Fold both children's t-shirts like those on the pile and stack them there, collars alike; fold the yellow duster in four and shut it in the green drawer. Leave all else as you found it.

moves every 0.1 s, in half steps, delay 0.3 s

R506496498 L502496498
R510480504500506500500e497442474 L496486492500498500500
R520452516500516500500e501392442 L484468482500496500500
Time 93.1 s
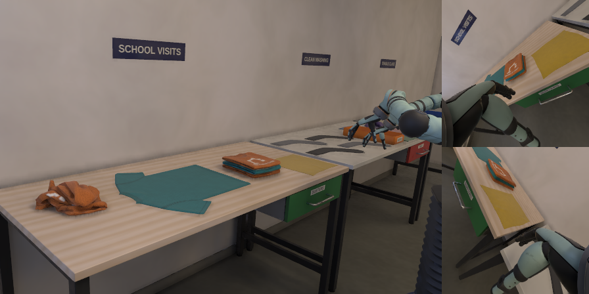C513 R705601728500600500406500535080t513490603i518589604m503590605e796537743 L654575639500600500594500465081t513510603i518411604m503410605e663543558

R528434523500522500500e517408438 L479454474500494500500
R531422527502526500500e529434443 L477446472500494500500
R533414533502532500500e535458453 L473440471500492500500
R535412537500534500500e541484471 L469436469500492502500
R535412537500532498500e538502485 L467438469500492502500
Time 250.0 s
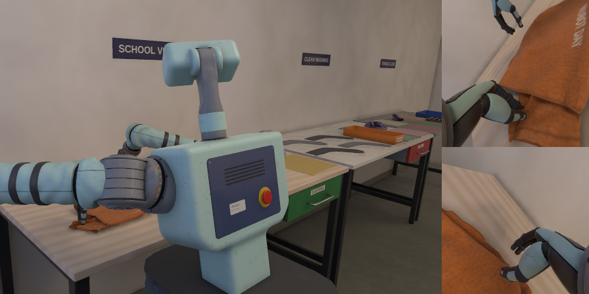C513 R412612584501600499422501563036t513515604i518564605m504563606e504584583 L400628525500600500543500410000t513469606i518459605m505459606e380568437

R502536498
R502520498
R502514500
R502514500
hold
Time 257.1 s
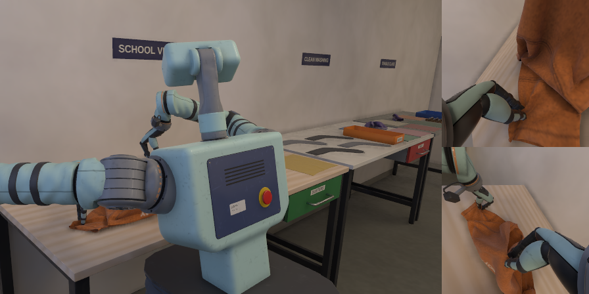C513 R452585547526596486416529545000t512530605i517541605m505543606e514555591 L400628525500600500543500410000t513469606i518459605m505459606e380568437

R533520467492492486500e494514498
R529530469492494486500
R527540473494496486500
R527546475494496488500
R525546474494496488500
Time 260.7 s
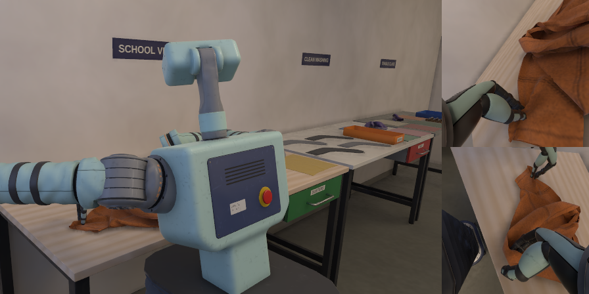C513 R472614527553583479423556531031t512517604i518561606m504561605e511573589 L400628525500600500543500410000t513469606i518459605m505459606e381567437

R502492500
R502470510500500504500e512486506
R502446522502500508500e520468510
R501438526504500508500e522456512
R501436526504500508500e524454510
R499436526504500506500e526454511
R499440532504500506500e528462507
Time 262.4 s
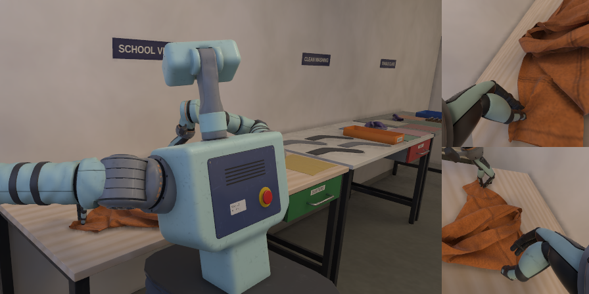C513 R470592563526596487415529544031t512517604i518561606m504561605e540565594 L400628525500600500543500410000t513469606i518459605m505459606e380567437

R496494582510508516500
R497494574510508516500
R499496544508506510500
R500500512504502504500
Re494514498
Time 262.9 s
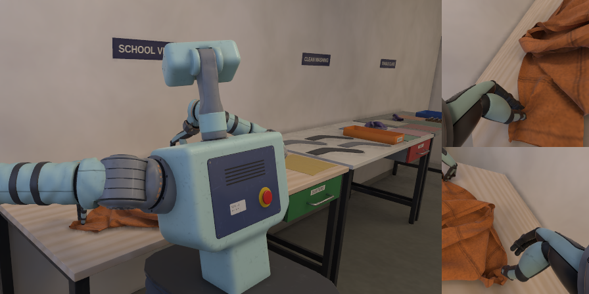C513 R468591589508600495416509553031t512517604i518561606m504561605e553574592 L400628525500600500543500410000t513469606i518459605m505459606e380568437

hold
hold
hold
hold
R498496498
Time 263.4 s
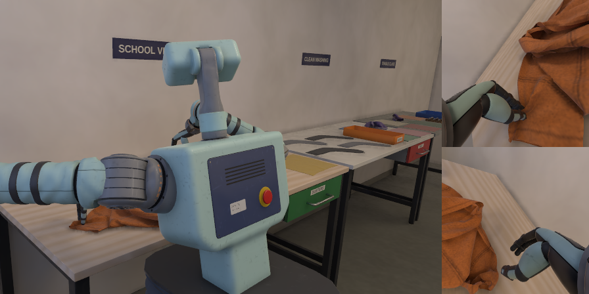C513 R468591592504600497416505555031t512517604i518561606m504561605e553576592 L400628525500600500543500410000t513469606i518459605m505459606e380567437

hold
hold
hold
R492524506502508502500m500501500
R484550514502518502500
R482558516502520502500
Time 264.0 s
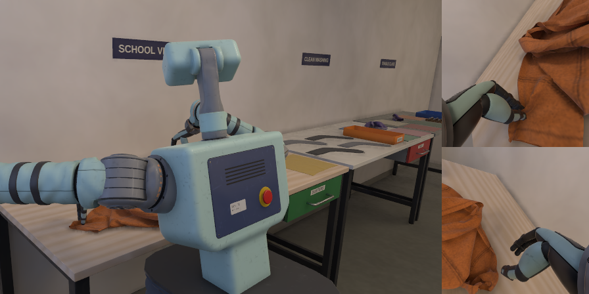C513 R468591592504600497416505555031t512517604i518561606m504561605e553576592 L400628525500600500543500410000t513469606i518459605m505459606e380567437

R482558516502518502500
R482558516502520502500e482548490
R482560516504520504500e480550486
R482558516504520504500e482546486
R484556514502518502500
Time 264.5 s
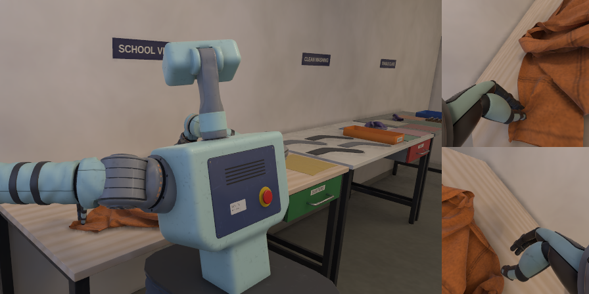C513 R463605597502600498426503567031t512517604i518561606m504562605e550584590 L400628525500600500543500410000t513469606i518459605m505459606e380567437

R490548508502510502500
R498538502
R500532498
R500530498
R500522500
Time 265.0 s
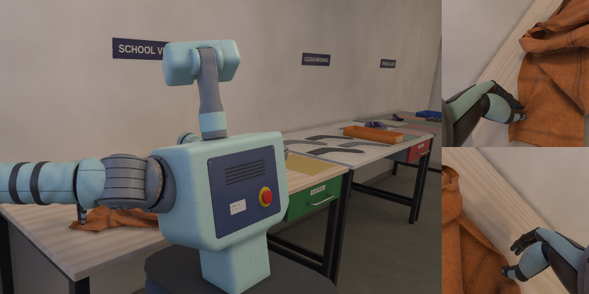C513 R459622600500600500436500577031t512517604i518561606m504562605e547596586 L400628525500600500543500410000t513469606i518459605m505459606e380567437

R502512498
R502508498
R500506498
Rt500499500
hold
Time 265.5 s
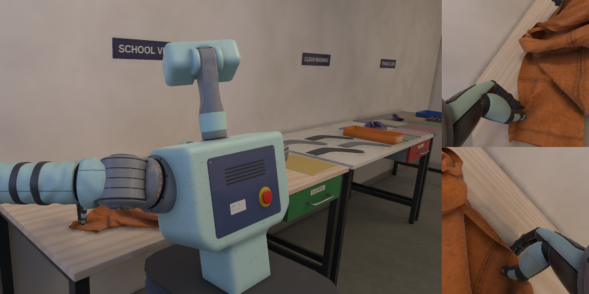C513 R459628600500600500436500577031t512518604i518561606m504562605e548599585 L400628525500600500543500410000t513469606i518459605m505459606e380567437

hold
Rt501504500i500493499m500495500
R502500498
Ri500494500m500495500
R502500498t501504500i500496500m500495500
R502500496t500504500i500496500m500495500
Ri500495500m500495500
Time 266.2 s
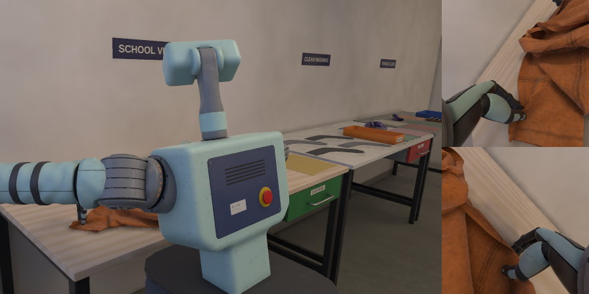C513 R459628600500600500436500577025t512519604i518555605m504558605e548599584 L400628525500600500543500410000t513469606i518459605m505459606e380568437

R502500498t501504500i500495500m500495500
R502500498t501505500i500495500m500495500
R502500498i500495500m500495500
R502500498t500505500i500495500m500495500
R502500496t500505500i500494500m500495500
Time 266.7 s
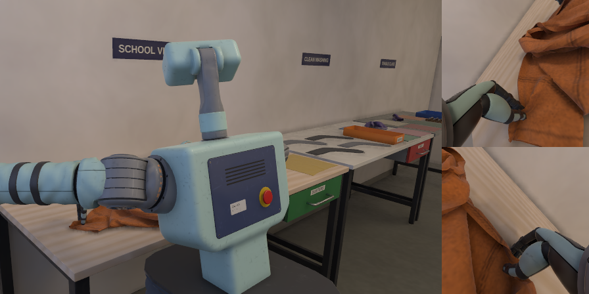C513 R460628599500600500436500577015t512522604i518549605m504551605e548599584 L400628525500600500543500410000t513469606i518459605m505459606e380568437

Rt500505500i500494499m500495500
R502502498t500506500i500494499m500494500
Rt501507500m500494500
Rt501505499i500498499m500498499
Rt501513496i499493497m500495497
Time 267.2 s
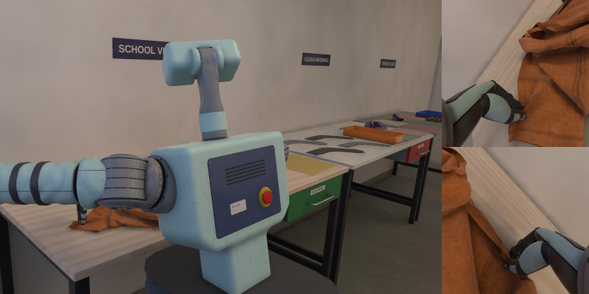C513 R460628599500600500436500577003t512527605i518542605m504543606e549599584 L400628525500600500543500410000t513469606i518459605m505459606e380568437

R500500500t502519493i498489495m501493496 L500500500
R498490502t502522492i498488494m501492496 L498490502
R496478504 L496478506
R496468506i496489495 L494470506
R496466504 L494468506500502500500
R496468502 L494468506
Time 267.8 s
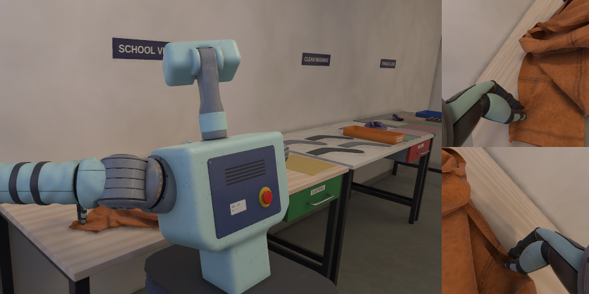C513 R459627600500600500436500577000t513528605i520540605m505540606e548598585 L399627526500600500543500410000t513469606i518459605m505459606e380566437

R496468506500500498500 L492468508e500476508
R490460512 L488460514
R486452518500498500500 L482452520500498500500
R484448518500496500500 L478450522
R484448518500494500500 L478450522500498500500
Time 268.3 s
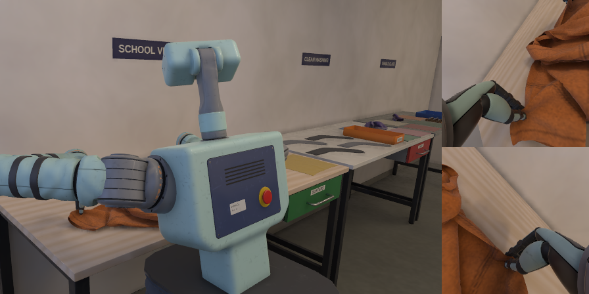C513 R458619601500600500436500577000t512529605i521539605m505540606e545595587 L397619528500600500542500409000t513469606i518459605m505459606e380562438

R484448518 L478448522500496502500
R484448518502496502500 L478448522
R484448518502496500500 L480448524502498500500
R484450518500496500500 L480450522
R484450518500496502500 L478450522500498500500
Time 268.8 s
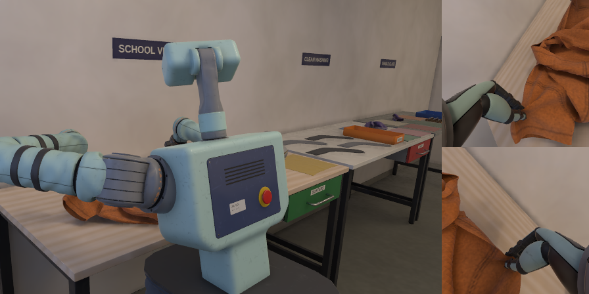C513 R453605607500600500433501575000t512529605i521539605m505540606e538586591 L390605535500600499544499410000t513469606i518459605m505459606e381553442

R484448518502496502500 L478448522
R484448518502496500500 L478450522500498502500
R486446516500496500500 L480446520502496502500
R496434506500496500500e474470501 L492434508
R506420496i496490495e480462504 L504422494
